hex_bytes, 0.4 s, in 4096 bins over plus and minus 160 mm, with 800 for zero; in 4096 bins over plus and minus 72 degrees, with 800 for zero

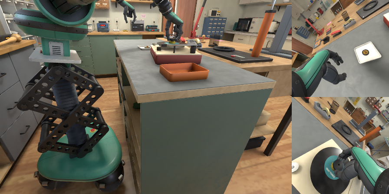R 155 89 896, -1 100 0, 94 1 35, 31, tips 16 22 124, 25 69 126, 6 68 125, -9 40 61, -21 39 55. L -122 8 1248, -1 100 -1, -88 -1 -47, 35, tips 15 -22 124, 24 -72 125, 6 -72 125, -10 -40 66, -21 -39 60. Base. Camera 1057, 1 47 88, 100 -1 0

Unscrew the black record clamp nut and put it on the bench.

8058117FB8068013A3D408008008008037EC7F68008008007FF80B7DF7F680C7DD800800800800800800A29800800800800800800800800800800800800800800800804801801
